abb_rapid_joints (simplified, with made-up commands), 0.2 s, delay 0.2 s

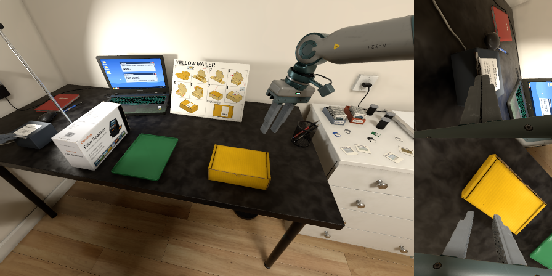R joints 121 23 -124 88 -51 64 18, 655 -91 195, 0 20 -98, -50 85 18, 34. L joints 152 109 -143 65 -78 32 -132, 517 940 92, 85 27 -46, 47 1 88, 0. Torso joints 565. Base. Head 12 40. Camera 137 20 560, 75 16 -64, 21 -98 0
T_ROB_R: MoveAbsJ [121.0,23.3,-123.9,88.0,-51.4,63.8,18.2], v10, fine, tool0;
T_ROB_R: g_MoveTo 34.2;
T_ROB_L: MoveAbsJ [152.4,108.9,-142.7,65.3,-78.2,32.1,-132.4], v10, fine, tool0;
T_ROB_L: g_MoveTo 0.3;
Set_torso [564.7];
Set_base [0.0,0.0,0.0];
Set_head [12.0,39.9];

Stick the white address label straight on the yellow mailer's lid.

T_ROB_R: MoveAbsJ [121.0,23.3,-123.9,88.1,-51.5,63.7,18.2], v10, fine, tool0;
T_ROB_L: MoveAbsJ [137.5,108.8,-124.9,72.2,-84.2,37.4,-123.8], v400, fine, tool0;
T_ROB_L: g_MoveTo 2.5;
Set_base [0.2,0.0,0.0];
Set_head [11.9,39.9];
